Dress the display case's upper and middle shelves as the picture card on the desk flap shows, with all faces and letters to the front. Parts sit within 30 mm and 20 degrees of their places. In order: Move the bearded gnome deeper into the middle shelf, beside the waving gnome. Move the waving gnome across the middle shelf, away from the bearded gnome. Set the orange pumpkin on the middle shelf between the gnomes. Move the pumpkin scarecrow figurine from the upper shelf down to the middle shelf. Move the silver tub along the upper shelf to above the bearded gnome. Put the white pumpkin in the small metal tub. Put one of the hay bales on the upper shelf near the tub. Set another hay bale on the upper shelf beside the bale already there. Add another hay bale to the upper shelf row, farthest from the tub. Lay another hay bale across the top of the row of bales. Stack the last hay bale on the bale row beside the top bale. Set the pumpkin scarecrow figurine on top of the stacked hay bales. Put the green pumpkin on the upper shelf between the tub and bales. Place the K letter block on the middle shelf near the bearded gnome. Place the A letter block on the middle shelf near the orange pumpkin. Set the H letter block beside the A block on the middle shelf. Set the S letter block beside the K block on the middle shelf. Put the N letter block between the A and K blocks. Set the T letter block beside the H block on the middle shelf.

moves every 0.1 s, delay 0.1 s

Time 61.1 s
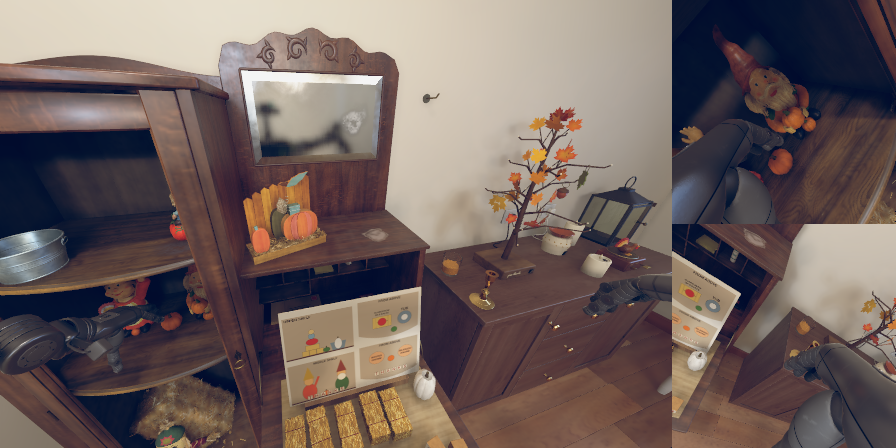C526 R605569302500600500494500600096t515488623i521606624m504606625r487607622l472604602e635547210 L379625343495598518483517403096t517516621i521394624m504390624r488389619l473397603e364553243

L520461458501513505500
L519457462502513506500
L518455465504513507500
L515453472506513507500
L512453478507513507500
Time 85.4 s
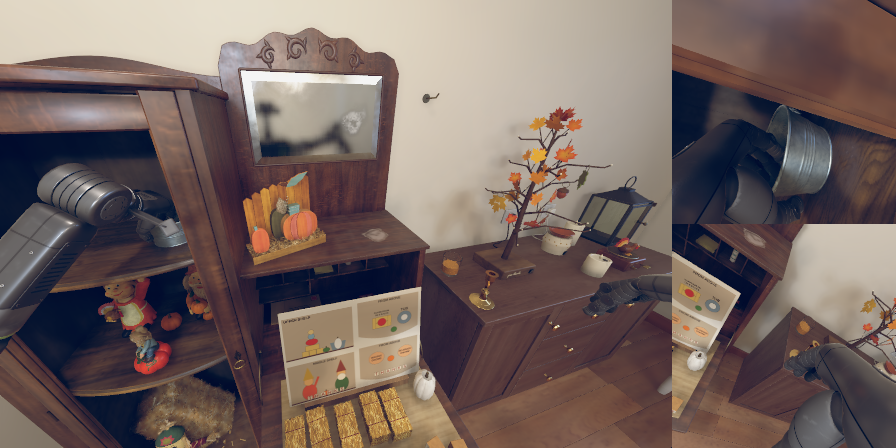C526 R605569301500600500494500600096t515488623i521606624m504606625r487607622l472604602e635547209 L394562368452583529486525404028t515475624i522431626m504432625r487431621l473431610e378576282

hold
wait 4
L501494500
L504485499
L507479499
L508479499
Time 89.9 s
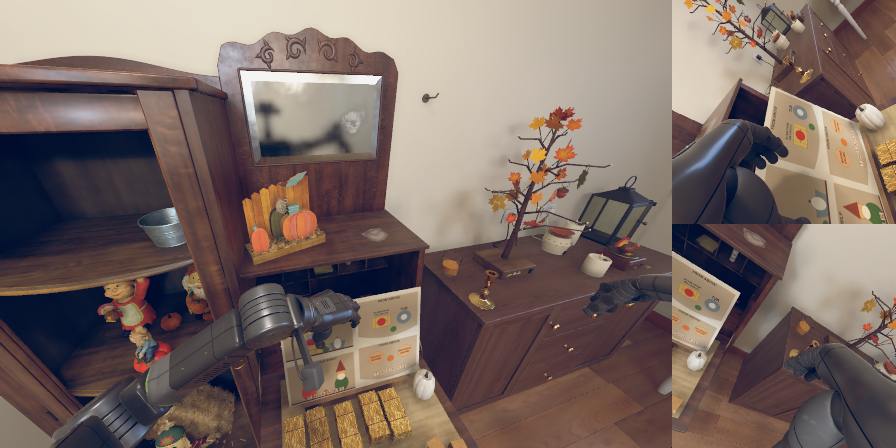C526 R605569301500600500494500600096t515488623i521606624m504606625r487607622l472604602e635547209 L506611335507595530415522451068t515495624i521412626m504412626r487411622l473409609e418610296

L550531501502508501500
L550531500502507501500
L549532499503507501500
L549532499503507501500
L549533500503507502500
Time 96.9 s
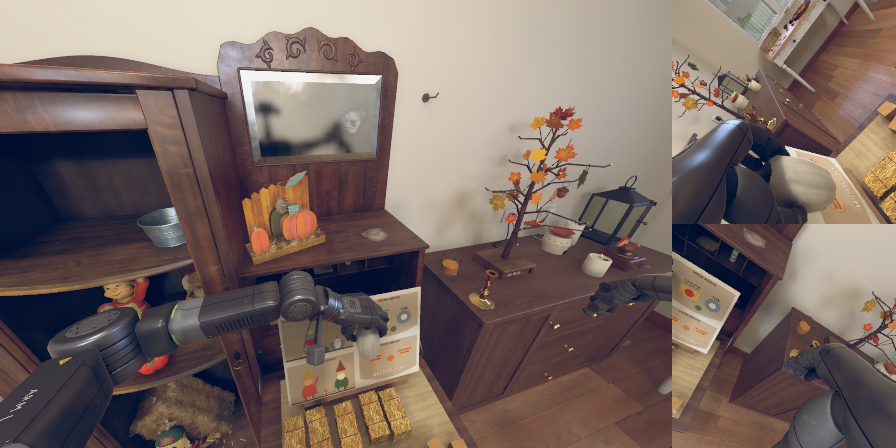C526 R605569301500600500494500600096t515488623i521606624m504606625r487607622l472604602e635547209 L516615341521595523404524490047t515484624i521420625m503423625r487428622l473426609e410581308

L450461494499502496500e457479476
L450462493499501495500t501483497i499512498m501507498r500501500l500502500
L449462493499501495500
L448463494500501495500
L448463494501500494500
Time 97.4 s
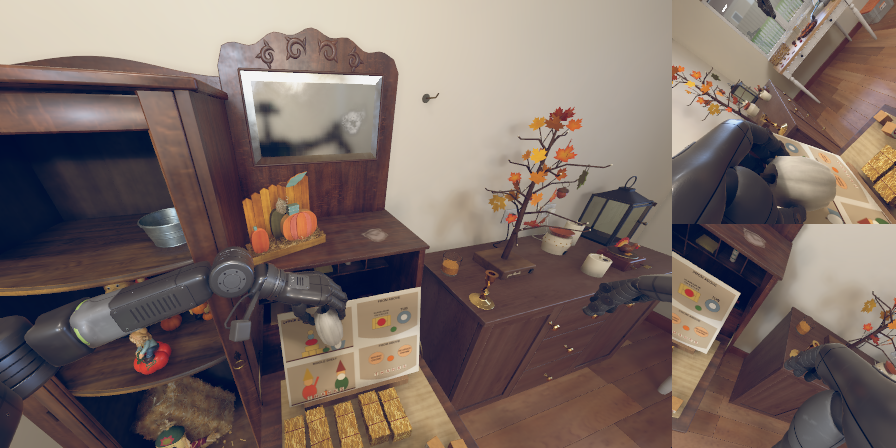C526 R605569301500600500493500600096t515488623i521606624m504606625r487607622l472604602e635547209 L492597338529594521405531492044t515482624i521421625m504425625r487429622l473427609e389573295

L448464493501499493500
L447465493502499493500
L447465493503499492500
L447466493503498492500
L446466494504498492500
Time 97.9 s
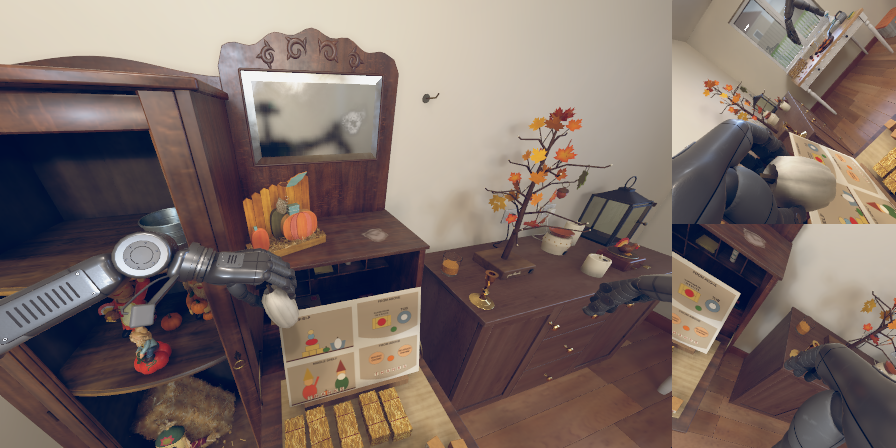C526 R605569301500600500494500600096t515488623i521606624m504606625r487607622l472604602e635547209 L468580334539588525410542492044t515483624i521421625m504425625r487429622l473428609e373568276

L447467495504498492500
L446467496505497491500
L446467497505497491500
L447468498506497492500
L447469501506497493500
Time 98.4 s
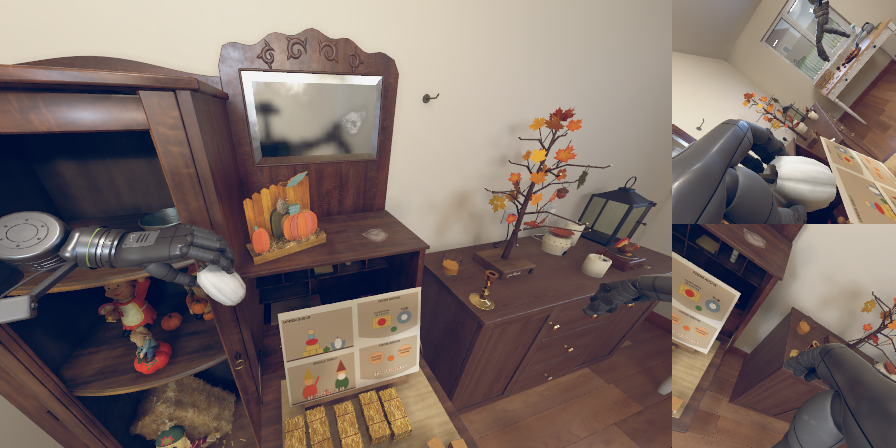C526 R605569302500600500494500600096t515488623i521606624m504606625r487607622l472604602e635547209 L443563332550579534417555493044t515483624i521421625m504425625r487429622l473428609e365561253

L448470504506497493500
L450471507506497494500
L458476509506497496500
L464480512505497497500
L469483515504497498500t503483497i499511499
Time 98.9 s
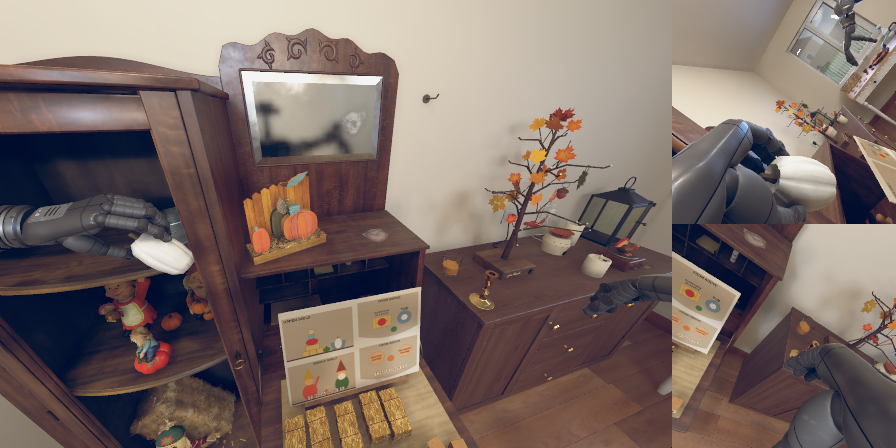C526 R605569302500600500494500600096t515488623i521606624m504606625r487607622l472604602e635547210 L419550335555570545423564495044t514482624i521422625m504426625r487429622l473428609e364556244

L470483518504497499500
L473485522504497501500
L474486526504497502500t501484498i499510499m500504499
Re500501500 L474488535503496503500t500485498m500503499e508507540
L475488543503495505500t500486498
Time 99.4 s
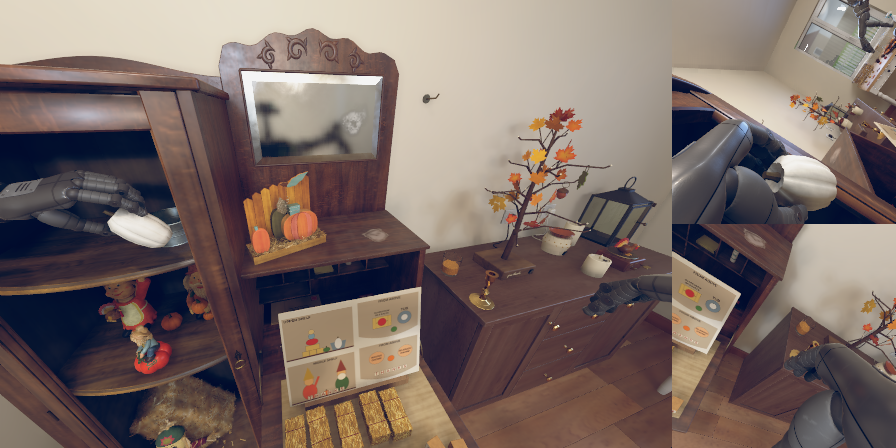C526 R605569302500600500494500600096t515488623i521606624m504606625r487607622l472604602e635547209 L405542345553566552424564496043t516482624i521421625m504427625r487429622l473428609e365559253

L481491544501494507500t500487498i500509499
L486496542499494508500t500488498
L490500539498494509500i500508499
L493502537497493510500t500489498m501503499
L495506535495492511500
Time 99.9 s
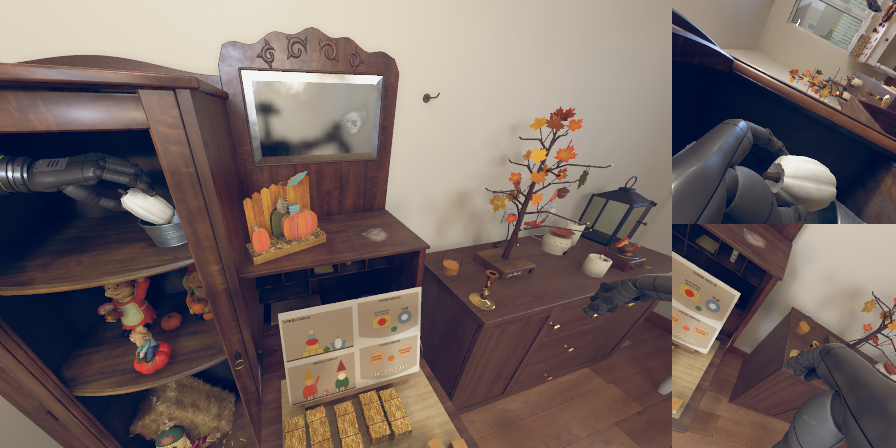C526 R605569301500600500494500600096t515488623i521606624m504606625r487607622l472604602e635547209 L396540364540572556417555489043t515482624i521421625m504426625r487429622l473428609e372558274

L496509533493491512500
L498514531491490514500t501487498
L500516526490489514500t501486498i499509499
L501519520488489514500
L501520513488489513500e507490508
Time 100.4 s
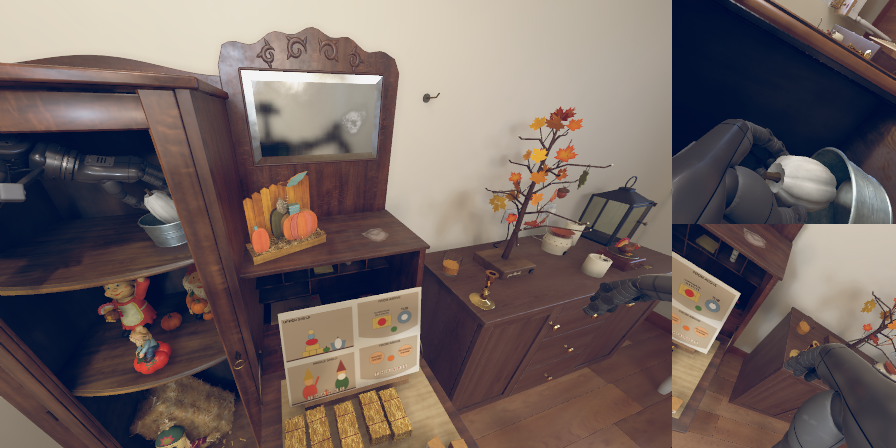C526 R605569301500600500494500600096t515488623i521606624m504606625r487607622l472604602e635547209 L394547379515586549411534469044t515482624i521422625m504426624r487429622l473428609e381551287

L502519508490492511500
L501517503493494507500
L501515501496497504500
L500512499
L500507499
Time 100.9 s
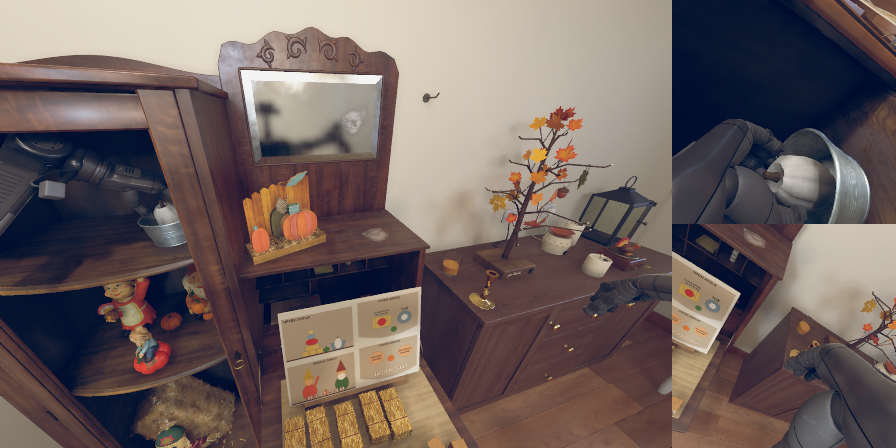C526 R605569301500600500494500600096t515488623i521606624m504606625r487607622l472604602e635547209 L393555382498592538412517456044t514482624i521421625m504426624r487429622l473428609e383549289

L499507500499500500500
L498506501t504486498i500510499m500505499
Lt504485498i500511499
Lt505485498m500506499
L499500501500500500500
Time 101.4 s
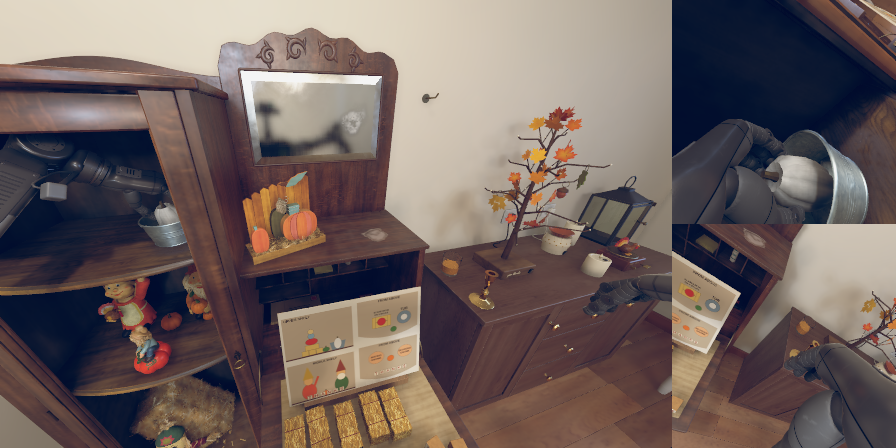C526 R605569302500600500494500600096t515488623i521606624m504606625r487607622l472604602e635547210 L393556382498592539412517456043t513482624i521421626m504425624r487429622l473428609e382550290

hold
hold
hold
hold
hold
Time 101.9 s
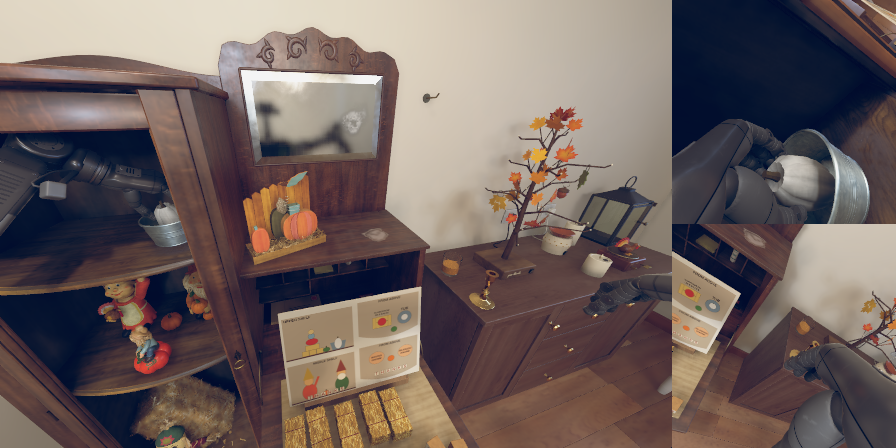C526 R605569301500600500494500600096t515488623i521606624m504606625r487607622l472604602e635547209 L394555382498592539412517456043t515482624i521421626m504426625r487429622l473428609e383550289

L500499500
hold
hold
Lt501484497m501504499
hold
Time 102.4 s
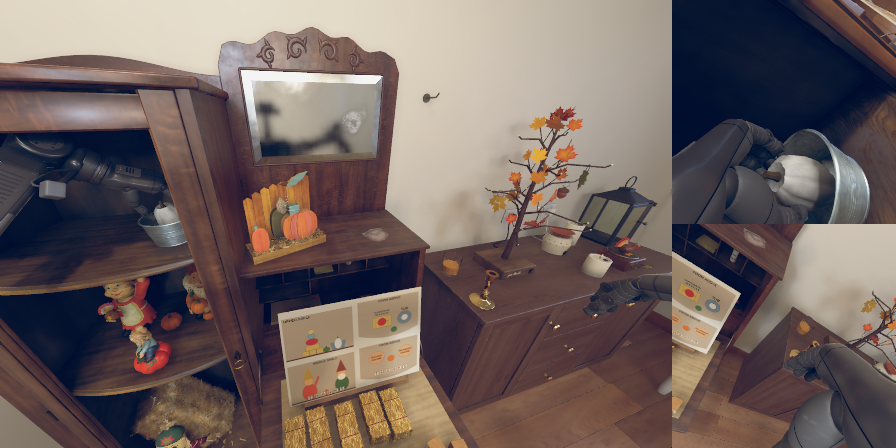C526 R605569301500600500494500600096t515488623i521606624m504606625r487607622l472604602e635547209 L394555382498592538412516456043t516482624i521421626m504427625r487429622l473428609e383550289

hold
hold
L500499500
L500500500t501489498i500508499m500503499
L500504500t500497500i500502500m500501500
L499507500499500500500t500501500i500499500m500499500r500499500l500499500
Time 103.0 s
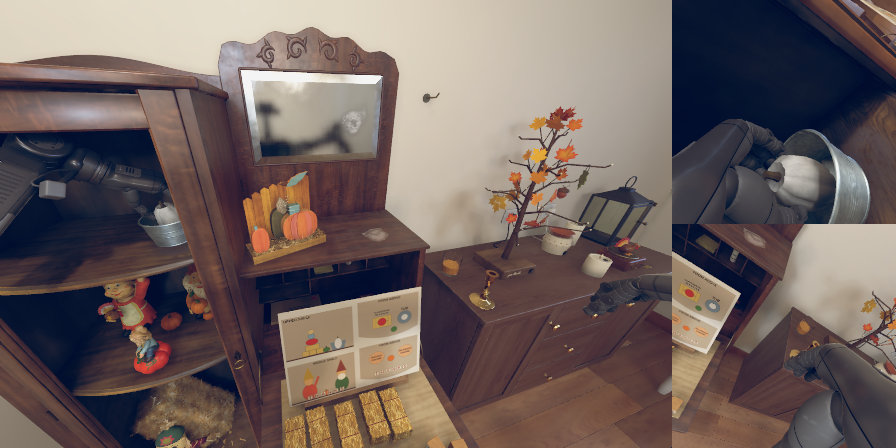C526 R605569301500600500494500600096t515488623i521606624m504606625r487607622l472604602e635547209 L394555382498592539412517456044t515482624i521421626m504426625r487429622l473428609e383550289

L499507500t501501500i500499500m500499500r500498500l500498500
Lt501501500i500498500m500498500r500497500l500497500
Lt501502500i500498500m500498500r500497500l500497500
Lt500506500i500495500m500493500r500492500l500492500
Lt500511500i500490500m500488500r500486500l500487500
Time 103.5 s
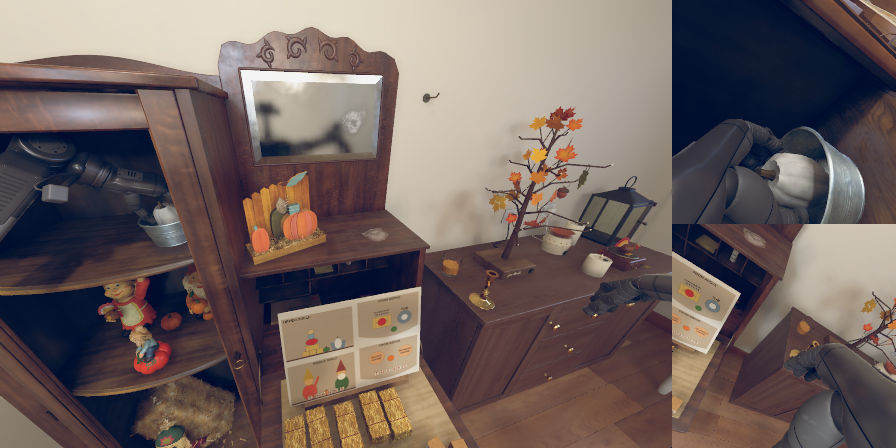C526 R605569301500600500494500600096t515488623i521606624m504606625r487607622l472604602e635547209 L393557382498593538412516456051t516486625i521417626m504422625r487425622l473424609e383551289

Lt500508500i500493500m500490500r500487500
Lt500504500i500498500
Li500502500
Ll500499500
Ll500498500
hold
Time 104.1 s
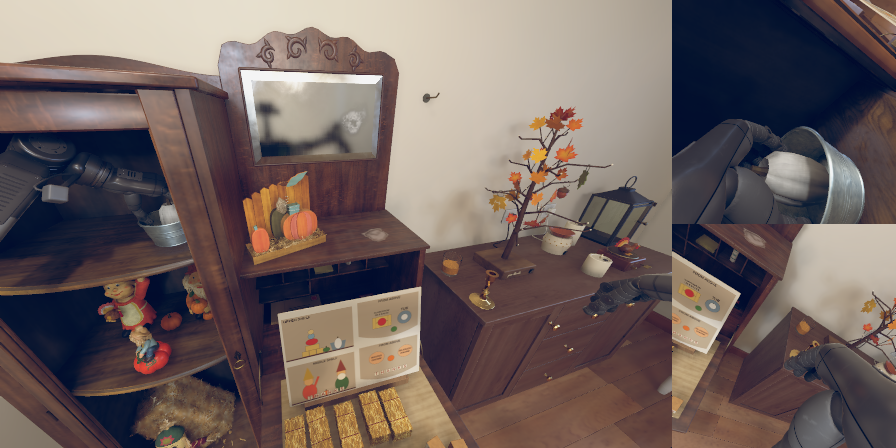C526 R605569301500600500494500600096t515488623i521606624m504606625r487607622l472604602e635547209 L393557382498593538412516456069t515495625i521411626m504411625r487411622l473411609e383551289

Ll500499500
hold
hold
hold
L500497499
L501491494
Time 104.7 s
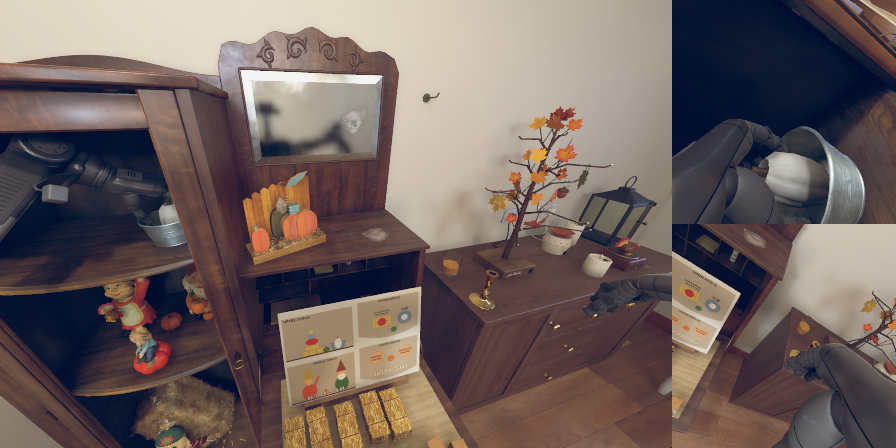C526 R605569301500600500494500600096t515488623i521606624m504606625r487607622l472604602e635547209 L393557382498593538412516456068t515495625i521411626m504411625r487411622l472409609e383551289

L502486490
L503484489
L503486490
hold
hold
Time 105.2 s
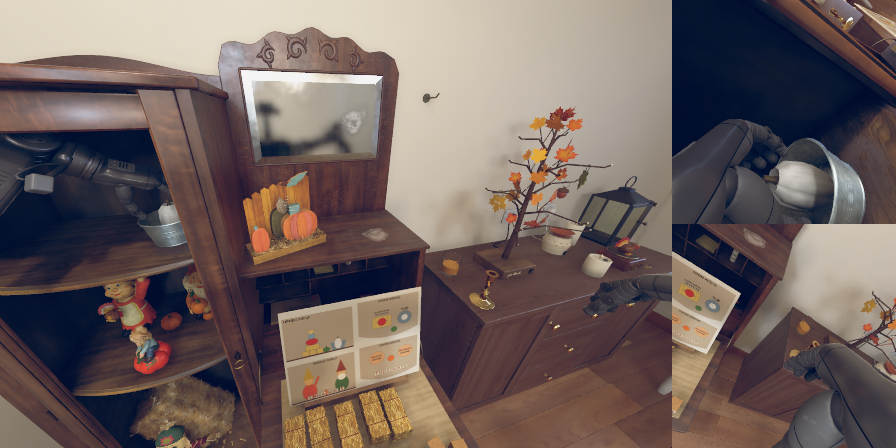C526 R605569301500600500494500600096t515488623i521606624m504606625r487607622l472604602e635547209 L394551378498593538412516456068t515495625i521412626m504411625r487411622l472409609e381549287

L500500500
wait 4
L501499500
hold
hold
hold
L500496497502502497500t500497500i500501500m500503501r500503500l500504500
L500494493505505494500t500496500i500503500m500505501r500505500
L500492485508508490500t500496500m500504500r500504500l500503500
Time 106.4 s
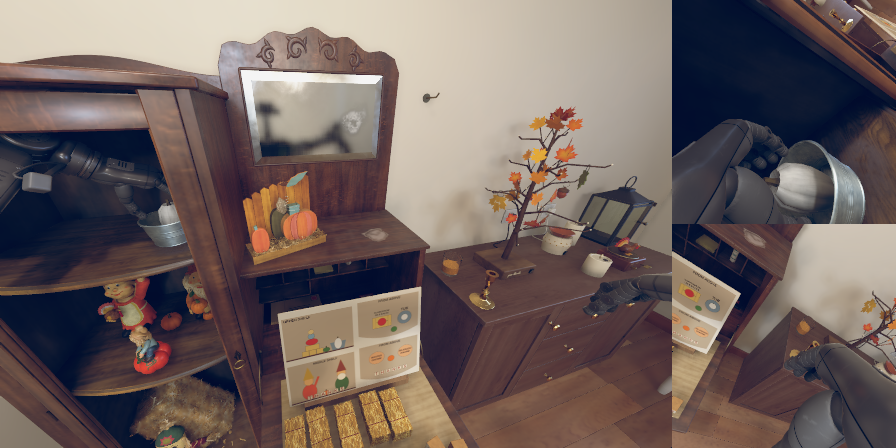C526 R605569301500600500494500600096t515488623i521606624m504606625r487607622l472604602e635547209 L395551377499592538412517456067t515494625i521412626m504412625r487412622l473411609e381549287

L500492479509511488500i500503500
L501495471509513487500t500497500i500500499m500501500
L502500466509513488500t500492500i500503500m500503500
L505507459508513490500t499500500i500500499m500501500
L508514454506513493500i500501500
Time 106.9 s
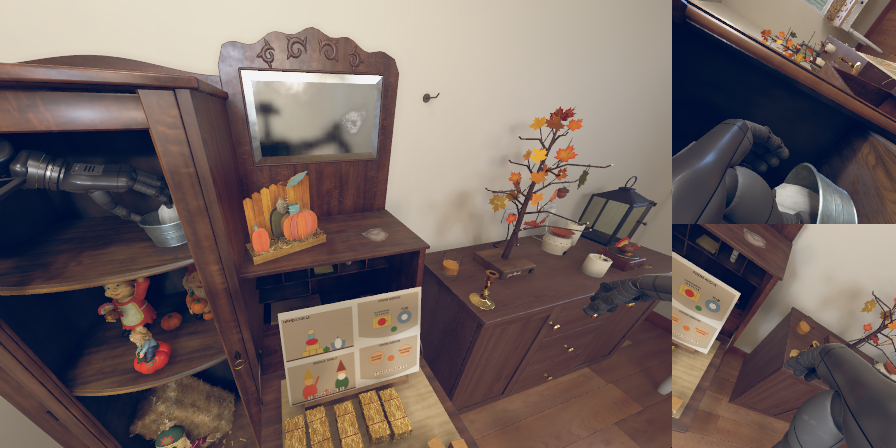C526 R605569301500600500494500600096t515488623i521606624m504606625r487607622l472604602e635547209 L396548367523584549411539476057t515488625i521415625m504417626r487415622l473414609e374556277

L513521451504512496500t500504500m500499500
L517526451503511499500
L522529456501509502500
L526531462500508504500
L530531471499506505500
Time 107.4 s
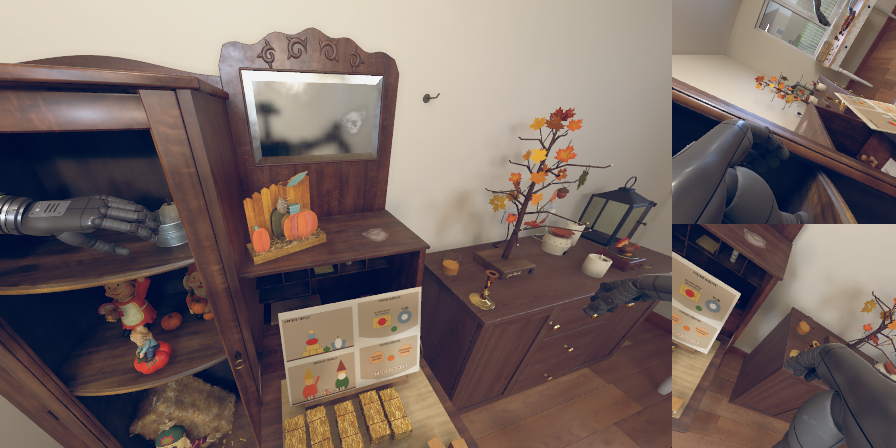C526 R605569302500600500494500600096t515488623i521606624m504606625r487607622l472604602e636547210 L404560342537579549410544497058t515490625i521416625m504417625r487416622l473414609e364558249

L532529479498504506500
L536529486497503507500
L541530490497502509500
L547532493497502509500
L551533496498501510500
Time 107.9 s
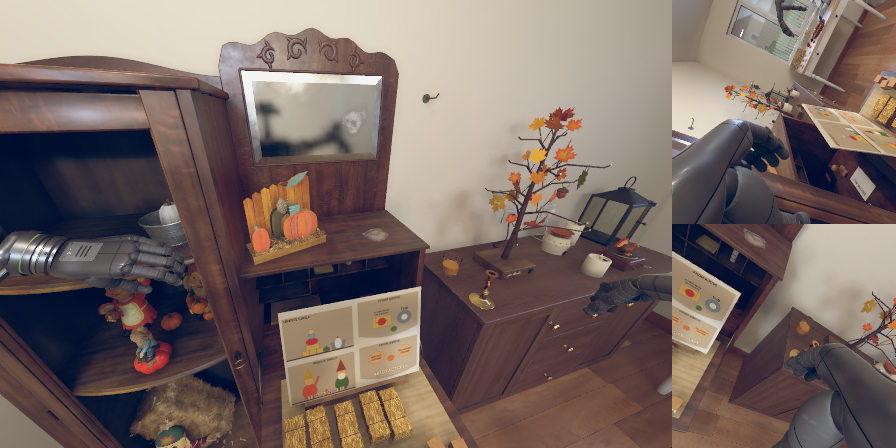C526 R605569302500600500494500600096t515488623i521606624m504606625r487607622l472604602e635547210 L421575333529585545405532501058t515490625i521416625m504417625r487416622l473414609e364556244

L552534499498500510500
L552533502498500510500
L552533503498500509500e507517539
L553534503499500508500
L552534502500499507500
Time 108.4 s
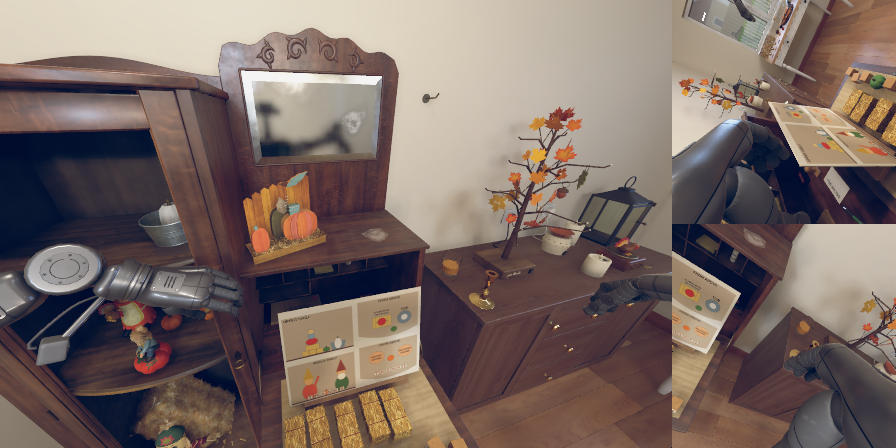C526 R605569302500600500494500600096t515488623i521606624m504606625r487607622l472604602e635547210 L444590332516590541402518501059t515490625i521416625m504417625r487416622l473414609e365563256

L552535501500499506500
L551536501500499506500
L550536501500498505500
L550536500501498504500
L549536499502498504500
